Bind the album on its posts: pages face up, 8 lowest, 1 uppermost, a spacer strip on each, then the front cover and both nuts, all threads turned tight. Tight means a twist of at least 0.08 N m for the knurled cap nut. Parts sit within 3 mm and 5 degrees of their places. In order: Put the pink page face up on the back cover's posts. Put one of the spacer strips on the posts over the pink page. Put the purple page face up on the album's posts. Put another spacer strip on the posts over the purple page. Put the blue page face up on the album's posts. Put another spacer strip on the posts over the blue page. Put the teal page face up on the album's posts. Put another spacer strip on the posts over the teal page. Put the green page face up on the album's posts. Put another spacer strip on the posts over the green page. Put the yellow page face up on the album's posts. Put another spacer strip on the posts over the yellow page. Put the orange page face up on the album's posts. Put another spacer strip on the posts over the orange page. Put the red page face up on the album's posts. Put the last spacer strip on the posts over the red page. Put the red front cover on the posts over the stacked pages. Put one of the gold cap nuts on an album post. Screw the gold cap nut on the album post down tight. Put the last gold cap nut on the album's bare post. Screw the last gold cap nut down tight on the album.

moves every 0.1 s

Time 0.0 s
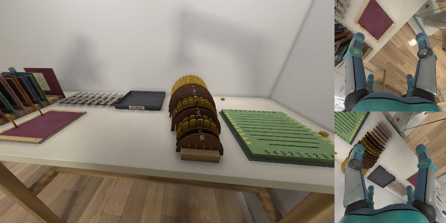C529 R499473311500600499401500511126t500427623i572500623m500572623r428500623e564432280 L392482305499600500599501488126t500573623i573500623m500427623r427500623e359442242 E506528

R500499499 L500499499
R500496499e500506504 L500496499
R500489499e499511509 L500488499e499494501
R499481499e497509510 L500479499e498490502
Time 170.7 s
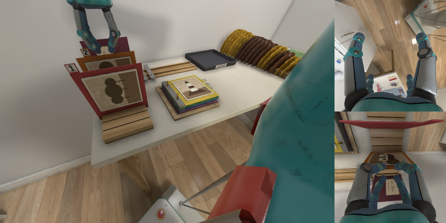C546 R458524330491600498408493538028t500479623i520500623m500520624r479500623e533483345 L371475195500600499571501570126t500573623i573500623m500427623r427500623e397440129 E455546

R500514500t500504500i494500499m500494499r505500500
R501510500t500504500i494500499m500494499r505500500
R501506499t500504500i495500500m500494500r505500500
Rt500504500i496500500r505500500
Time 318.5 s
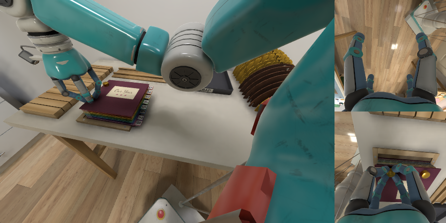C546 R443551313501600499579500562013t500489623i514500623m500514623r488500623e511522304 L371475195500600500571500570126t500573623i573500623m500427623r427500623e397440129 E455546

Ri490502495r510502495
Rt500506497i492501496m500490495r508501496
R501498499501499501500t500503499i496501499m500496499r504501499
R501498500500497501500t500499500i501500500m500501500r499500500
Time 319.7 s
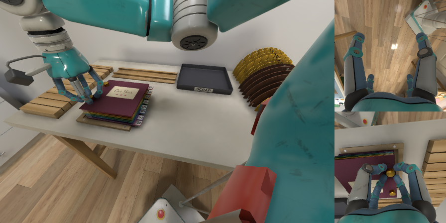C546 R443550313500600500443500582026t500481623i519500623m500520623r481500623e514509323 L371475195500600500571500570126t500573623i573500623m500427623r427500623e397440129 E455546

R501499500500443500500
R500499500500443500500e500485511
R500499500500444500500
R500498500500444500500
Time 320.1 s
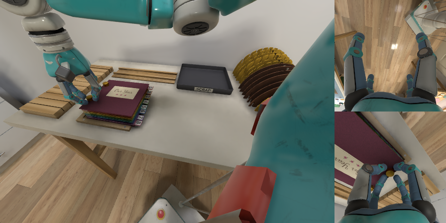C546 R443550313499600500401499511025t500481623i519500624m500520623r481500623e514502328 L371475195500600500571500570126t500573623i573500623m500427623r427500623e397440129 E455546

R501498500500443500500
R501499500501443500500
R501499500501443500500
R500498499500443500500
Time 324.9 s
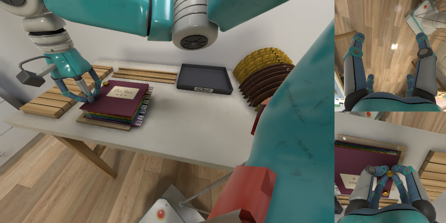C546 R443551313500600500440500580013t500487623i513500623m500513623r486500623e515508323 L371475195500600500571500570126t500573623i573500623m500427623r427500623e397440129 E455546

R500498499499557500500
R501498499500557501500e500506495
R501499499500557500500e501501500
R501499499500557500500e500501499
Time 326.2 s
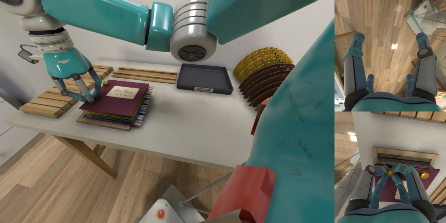C546 R444550313500600499575501566014t500486623i514500623m500514623r486500623e514513319 L371475195500600500571501570126t500573623i573500623m500427623r427500623e397440129 E455546

R500498499501452500500t500498500i502500500m500503500r497500500
R500499499500443500500t500496499i503500499m500503499r496500499
R500499500500441500500m500503500r496500500
R501498500500441500500m500502500
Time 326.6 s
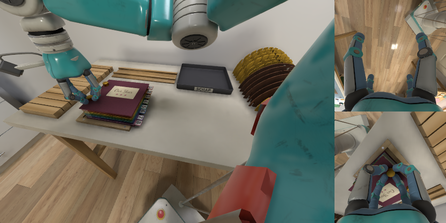C546 R443550313500600500506500600021t500483623i517500623m500517623r483500622e514507324 L371475195500600500571500570126t500573623i573500623m500427623r427500623e397440129 E455546

R501498500500441500500t500499500i502500500m500502500
R501499500500441500500
R500499500500441500500t500499501e499484509
R501499500500441499500i501500500r499500500
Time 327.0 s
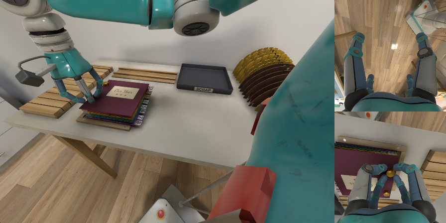C546 R443551313499600500426500567024t500481623i519500623m500519623r482500623e515502328 L371475195500600500571500570126t500573623i573500623m500427623r427500623e397440129 E455546

R501498500500441500500
R501498500500441500500
R500498499501441500500
R500499500501441500500
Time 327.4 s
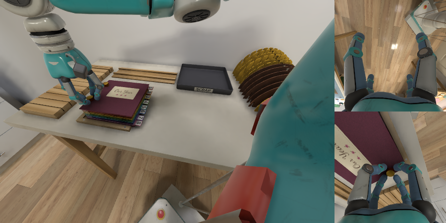C546 R443550313499600500401499484025t500481623i519500623m500519623r481500623e514497331 L371476195500600500571501570126t500573623i573500623m500427623r427500623e397440129 E455546

R501499500500441500500
R501498500500441500500
R500499499501441500500
R500499499501441500500
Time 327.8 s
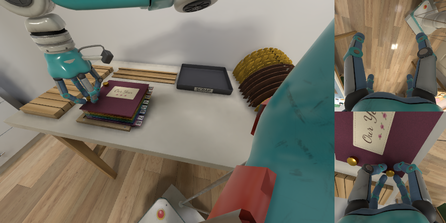C546 R444551313499600499441499419025t500481623i519500623m500519623r481500623e514492333 L371476195500600500571501570126t500573623i573500623m500427623r427500623e397440129 E455546

R501498500501441499500
R501498500500441499500
R500499500500441500500
R500499499500441500500
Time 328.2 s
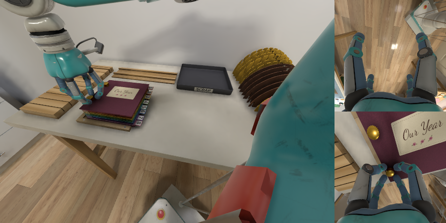C546 R443551313500600499525500403025t500481623i519500623m500519623r481500623e513489333 L371476195500600500571501570126t500573623i573500623m500427623r427500623e397440129 E455546

R500498499500441500500
R501498500500441500500e499490503
R501499500501445500500
R501499500501465500500
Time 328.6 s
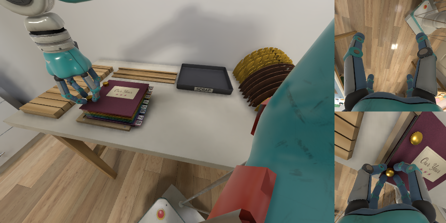C546 R443550313500600500594500467025t500481623i519500623m500519623r481500623e512485334 L371475195500600500571501570126t500573623i573500623m500427623r427500623e397440129 E455546

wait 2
R500498499
R500498499500500500500
hold
Rt500506500i495500500m500496500r504500500
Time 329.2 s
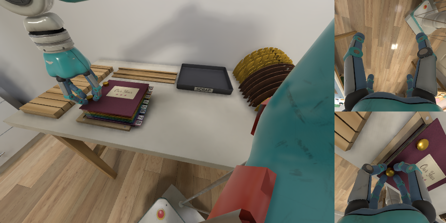C546 R443550313500600500597500478025t500481623i519500623m500519623r481500623e512485334 L371475195500600500571500570126t500573623i573500623m500427623r427500623e397440129 E455546

hold
Rt500506500m500495500r504500500
Rt500501499i495500500m500495500r505500500
Rt500500499i495500500m500495500
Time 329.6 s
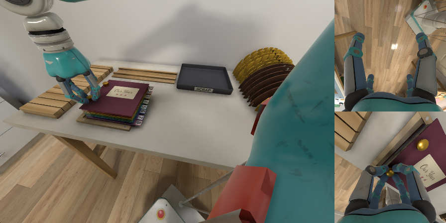C546 R443550313500600500597500478016t500486624i515500623m500515623r485500623e512485334 L371475195500600500571500570126t500573623i573500623m500427623r427500623e397440129 E455546

Rt500502499i499500500m500499500r501500500
Rt500506498i495500497m500495497r505500497
Rt500510496i490500494m500490494r510500494
Rt500509496
hold
Rr509500496
hold
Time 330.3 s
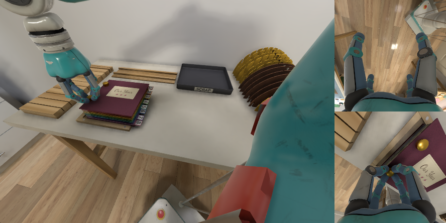C546 R443550313500600500597500478014t500487623i513500623m500513623r486500623e512485334 L371475195500600500571501570126t500573623i573500623m500427623r427500623e397440129 E455546

hold
hold
hold
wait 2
R501498499500525501500
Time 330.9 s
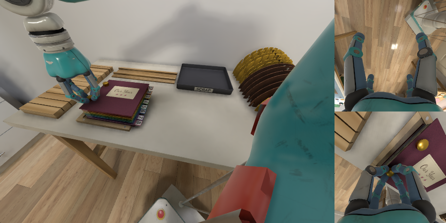C546 R443550313500600500596500473014t500487623i513500623m500513623r486500623e512485334 L371475195500600500571501570126t500573623i573500623m500427623r427500623e397440129 E455546

R501499499499549501500
R501499499499558500500
R501498499500559500500
R501498499500559500500e501505499
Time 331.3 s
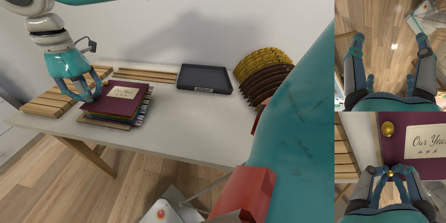C546 R443550313499600500542500409013t500487623i513500623m500513622r486500623e513488334 L371475195500600500571500570126t500573623i573500623m500427623r427500623e397440129 E455546

R502498499499559500500
R501498499499559500500
R501498499500559500500
R501499499500560500500
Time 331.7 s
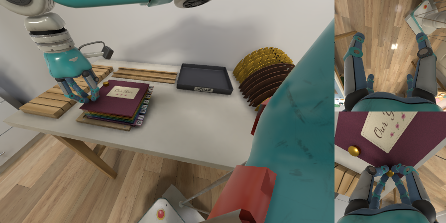C546 R444550313500600500455499411013t500487623i513500623m500513622r486500623e514491333 L371475195500600500571501570126t500573623i573500623m500427623r427500623e397440129 E455546

R501499499500560500500
R501498499500559500500
R501498499500559500500e500508496
R501499498500559501500
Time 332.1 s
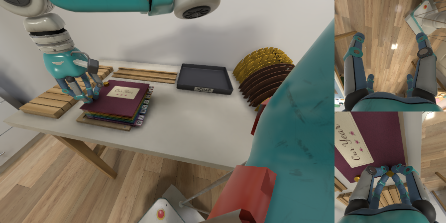C546 R444551313500600500402500479013t500487623i513500622m500513623r486500623e514496331 L371475195500600500571500570126t500573623i573500623m500427623r427500623e397440129 E455546

R501498498500559501500
R500498498499559500500
R500498498499559500500
R500498498500560501500e501511494
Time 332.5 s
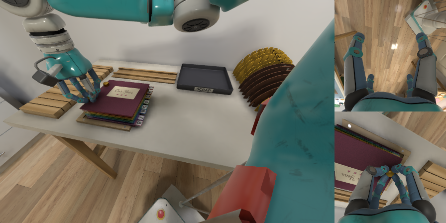C546 R444551313500600500422500563013t500487623i513500622m500514623r486500623e515501329 L371475195500600500571501570126t500573623i573500623m500427623r427500623e397440129 E455546

R500498498500559501500
R500498498499559500500
R499498498499559500500
R499498498500559501500
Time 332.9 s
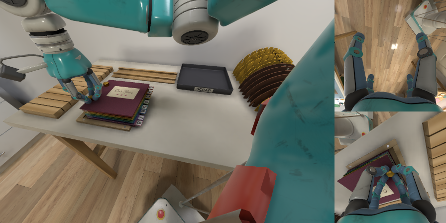C546 R444551313500600499500501600013t500488623i513500622m500514623r486500623e515506325 L371475195500600500571501570126t500573623i573500623m500427623r427500623e397440129 E455546

R500498498500559501500e500512490
R499498498500559500500
R499498499500555500500
R499498499500534501500
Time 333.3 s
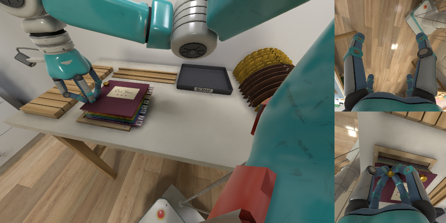C546 R444551313500600499573501568013t500488623i513500622m500514623r487500623e514512320 L371476195500600500571501570126t500573623i573500623m500427623r427500623e397440129 E455546

R500498498500512501500
Rt500506497r509500495
hold
Rt500504498i493500497m500492497r507500497
Rt500501499i498500499m500497499r502500499
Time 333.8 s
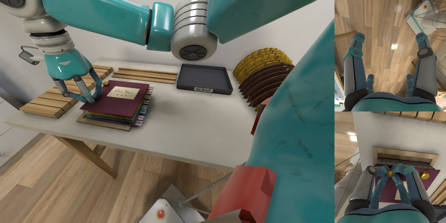C546 R444551313500600499577501564013t500488623i513500623m500514623r487500622e514513319 L371476195500600500571501570126t500573623i573500623m500427623r427500623e397440129 E455546

R500498499500494500500t500499500i501500500m500501500r499500500
R500498499500473500500t500498500i502500500m500502500r498500500
R500498499501452500500t500497500i503500500m500503500r497500500
R500498500501442500500t500496500i503500500m500503500r496500500
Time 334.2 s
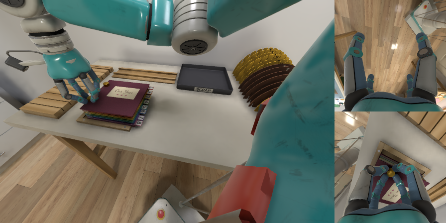C546 R443551313500600500547500588018t500485623i516500623m500517623r485500623e514511322 L371476195500600500571501570126t500573623i573500623m500427623r427500623e397440129 E455546

R501499500500441500500i502500500m500503499e501484514
R501499500500441500500t500497500i502500500m500501500
R501498500500441500500
R501499500500441500500
